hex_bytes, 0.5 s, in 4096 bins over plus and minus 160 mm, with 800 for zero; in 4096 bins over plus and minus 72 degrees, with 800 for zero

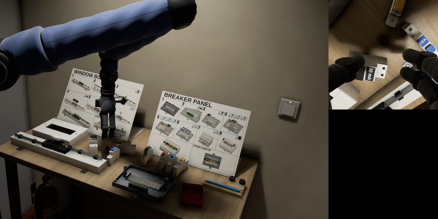R -195 716 1351, -3 100 0, 34 1 -94, 55, tips 0 -39 177, 15 38 178, -15 38 178. Base. Camera 829, 4 40 92, 100 -9 0

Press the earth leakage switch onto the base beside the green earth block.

78278481F80280983EA44800800800800800800800800800800800800
